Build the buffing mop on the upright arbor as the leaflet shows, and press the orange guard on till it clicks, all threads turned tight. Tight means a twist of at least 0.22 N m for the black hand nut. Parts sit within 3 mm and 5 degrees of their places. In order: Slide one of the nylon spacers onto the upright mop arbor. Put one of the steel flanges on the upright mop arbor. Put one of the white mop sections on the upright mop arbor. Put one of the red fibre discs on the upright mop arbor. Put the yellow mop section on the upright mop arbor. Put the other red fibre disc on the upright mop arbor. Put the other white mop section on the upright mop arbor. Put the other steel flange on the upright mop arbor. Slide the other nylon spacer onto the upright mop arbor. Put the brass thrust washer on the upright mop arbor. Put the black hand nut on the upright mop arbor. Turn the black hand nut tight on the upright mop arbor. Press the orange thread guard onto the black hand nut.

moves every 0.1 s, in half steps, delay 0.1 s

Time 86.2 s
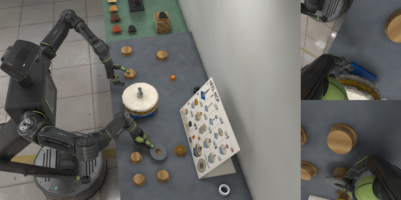C553 R495832423588517455485599508000t515539624i525553625m507555624r490542556l478541551e429764387 L458811524589534469543417534070t515496624i524411625m506411625r490460566l479461559e376764598

R498474499489500477500m499492497 L511506541456452507500
R498474499489500477500 L512506542456450507500
R494470508490494479500 L512506542453450508500
R487462522492482485500e496480503 L512504542454450506500
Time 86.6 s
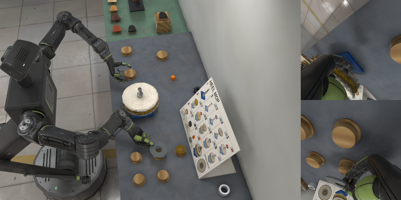C553 R495826423589498455502600500000t515539625i525553625m506555624r490543556l478541551e430763389 L461813534594533493527437573070t515496624i524411625m506411625r490460566l479461560e368770603

R481454538495472488500e490468497 L512502542456450507500
R479454546498468495500 L511502541454450506500
R478456549499466497500 L513504540453450508500
R478454549501464498500 L517504538455450509500
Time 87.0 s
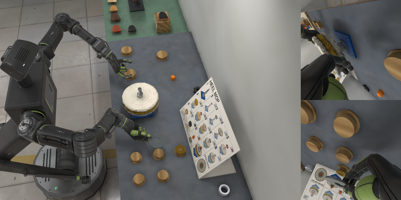C553 R492818431595489472510599497000t516539625i525553625m507555624r490543556l478541551e428758388 L464815545590540516497468595070t515496624i524411625m506411625r490460566l479461560e363775605

R480456548500462500500 L522502531456450507500
R480456548498464499500e483498471 L527502522456450507500
R479454550499464497500e483500471 L533502514453448508500
R480456548501464498500e480488477 L538500505454448506500
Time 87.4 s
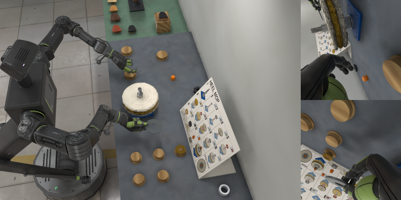C553 R488808443599489499511599500000t516539625i525553625m507555624r490543556l478541551e424755382 L469817552578554532462499593070t515496624i524411625m506411625r490460566l479461560e364780605

R480454548501464498500e480480481 L542500496454450506500
R480454548501464498500t504523490i496489495m499493497e479480483 L547500490454450506500
R482458549501464498500e482482487 L551502488454450506500
R482462549501462498500e484490487 L549502487456450507500
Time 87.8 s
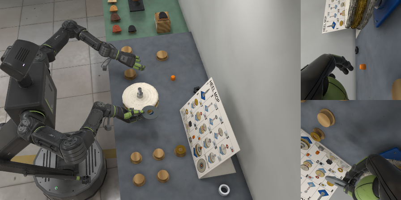C553 R483799455596488526511599504000t516539625i525553625m507555624r490543556l478541551e420751378 L478818553561570538430524567070t515496624i524411625m506411625r490460566l479461560e374786601

R481466551499462497500e491506482 L548502488456448507500
R479474550499464497500 L550502489456450507500
R482482549501464498500 L550502489454450506500
R483488552501462498500 L549502491454450506500e557506453
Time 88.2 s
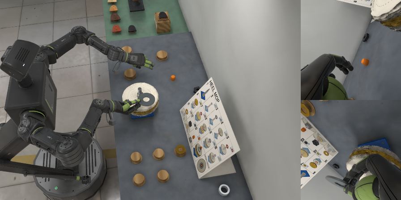C553 R479792468585488551510599507000t515539624i524553625m506555624r490543556l478541551e417751375 L489820550542585531410535526070t515496624i524411625m506411625r490460566l479461560e388790593

R484494550501464498500 L549502491456450507500
R482496549501466498500 L548500493456450507500
R487498540501470498500e504488513 L547504492454450506500
R489498530501478498500 L547504492456450507500
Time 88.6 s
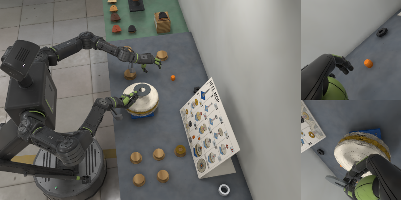C553 R475791480568487572509599510000t515539624i524553625m506555624r490543556l478541551e418750376 L500821548528595512407530478070t515496624i524411625m506411625r490460566l479461560e400792582

R491496518501488498500 L547504492459450506500
R495498506500494500500 L544502493459452506500
L537502494464460504500
L526500497474470503500
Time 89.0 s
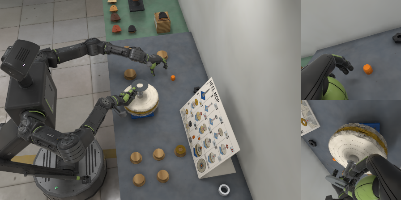C553 R473791484560486579508599511000t515539624i524553625m506555624r490543556l478541551e418748378 L510823546522597489422511438070t515496624i524411625m506411625r490460566l479461560e410792568

L514500498484482501500
Rt504524490m500494498 L504498500
hold
hold
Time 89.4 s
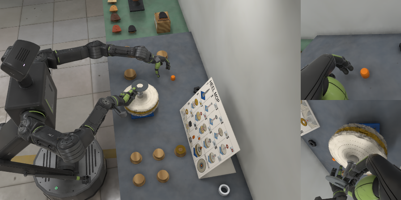C553 R473791484559486579508599511000t515539624i524553625m506555624r490543556l478541551e418748378 L514823544523595479432500426070t515496624i524411625m506411625r490460566l479461560e414791561

R497506501507500499500
R496520503511500501500 L497498501500500500500
R497534501513500502500
R496538500511500501500e516576486
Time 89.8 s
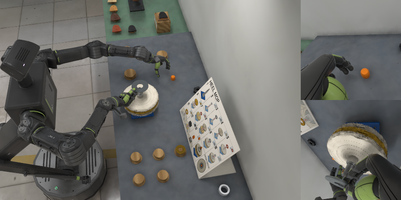C553 R473793485560483579507599515000t515540624i524554625m507555625r490543556l478541551e420753377 L514823545523595479432500426070t515496624i524411625m506411625r490460566l479461560e414791561

R497530501499500506500e509526500
R496514503487500512500e502462523
R497502505479500514500e497428537
R499500506477502515500
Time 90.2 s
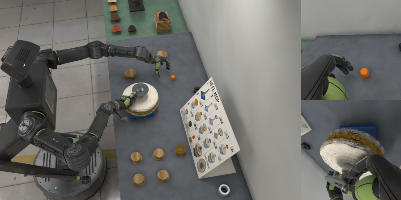C553 R473800485561487579502599515000t515540624i524554625m507555625r490543556l478541551e422758377 L514823544523595479432500426070t515496624i524411625m506411625r490460566l479461560e414791561

R502500505479502516500e496438543
R501502503481502515500e498458535
R499500502486502511500e499476524
R497498501489500508500
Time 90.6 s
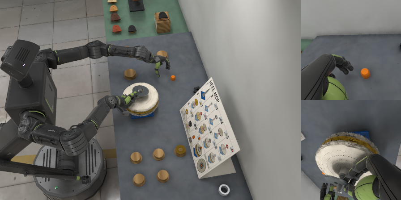C553 R474802486562507578491600499000t515540624i524554625m507555625r490543556l478541551e421745385 L514823545523595479432500426070t515496624i524411625m506411625r490460566l479461560e414791561

R497498501
R498498499497500501500
hold
hold
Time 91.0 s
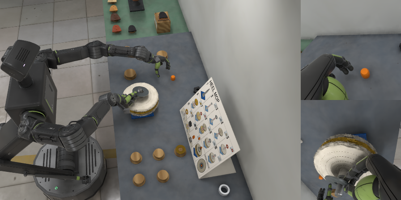C553 R474802486561514578487599493000t515540624i524554625m507555625r490543556l478541551e420742388 L514823545523595479432500426070t515496624i524411625m506411625r490460566l479461560e414791561

R497502501500500500500
R496508500499500502500
hold
hold
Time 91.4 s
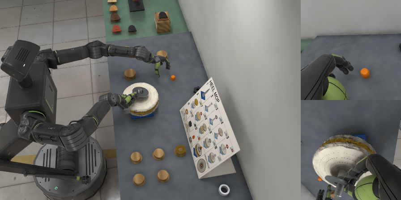C553 R473804486561515578486599492000t515540624i524554625m507555625r490543556l478541551e421742388 L514823545523595479432500426070t515496624i524411625m506411625r490460566l479461560e414791561

hold
R498500499494500504500t502512496i498494498m499496499e505504503
R500500500487500507500t500501500i500499500m500499500e509504509
R500502500481498511500t500498500i500502500m500502500e512504517
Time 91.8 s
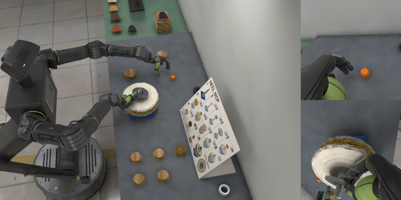C553 R473804486561517577485598490000t515539625i524554625m507555625r490543556l478541551e421743388 L514823545523595479432500426070t515496624i524411625m506411625r490460566l479461560e414791561

R500502500476496512500t500497500i500504500m501505500
R499502502472496515500t500495499i500506499m500507500r500499502l500499501
R499504502472498515500i500506499m500508500r500497503l501497503
R500506500475498514500i499504500m499507501r500498506l501498505
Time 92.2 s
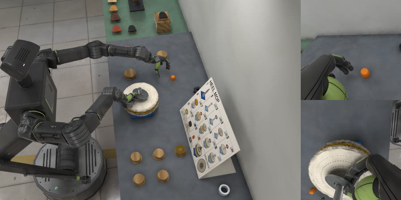C553 R474805486557536574476593473007t515536625i524558626m507558625r490542556l478541551e423742393 L514823545523595479432500426070t515496624i524411625m506411625r490460566l479461560e414791561

R500506500478496513500m499506501
R497504496484498510500i499499500r500500503
R494502495489500508500m500505501r500500502l500500502
R495502493490500506500r500500502
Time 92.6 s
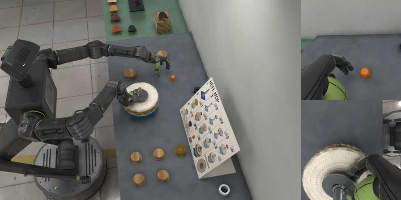C553 R474807486551553568468585458014t515533624i524562625m506561624r490540562l479539556e425741400 L514823545523595479432500426070t515496624i524411625m506411625r490460566l479461560e414791561

R495502493491500504500r500500502l500500502
R495502493493502505500i500499500m500506502r500500502
R493502492493500505500r500500502l501500502
R493504492493500505500m501507502r500500502
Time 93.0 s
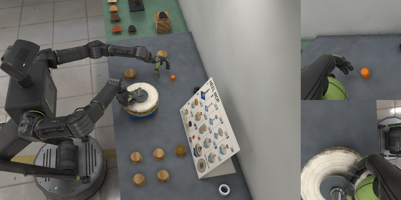C553 R473807485548560564464580453014t515533624i524562625m506561624r490540564l478539558e425741402 L514823545523595479432500426070t515496624i524411625m506411625r490460566l479461560e414791561

R494502490494500504500t500497500i500502500m501511502
R491498487498500499500i500503500m501512502
R488494476503500495500m501512502
R486492457508498488500i500501500m500511502
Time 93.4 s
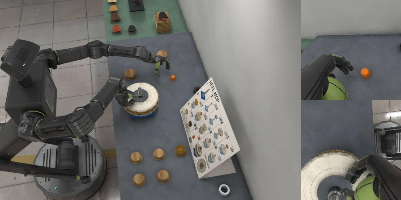C553 R471807483546563562462577449018t515531624i524563625m506563625r490540566l479539559e425740402 L514823545523595479432500426070t515496624i524411625m506411625r490460566l479461560e414791561

R491490437509494482500t500493500i500506500m500515501
R514498418498488481500t500482500i500517500m500527499
R538510407484482483500t500475500i500524500m500531497e481514448
R548516408477478484500m500526497e485514459
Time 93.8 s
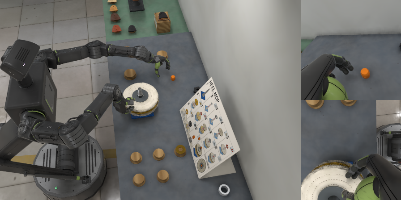C553 R471806470549556566473582450036t515524624i524571626m506579626r490540566l479539559e420741388 L514823545523595479432500426070t515496624i524411625m506411625r490460566l479461560e414791561

R553514408475478483500t500489500m500502500e486516462
R551514407475478483500m500491502e490530457
R549514406475478483500m500488502e491538455
R549514406478478482500e489536459
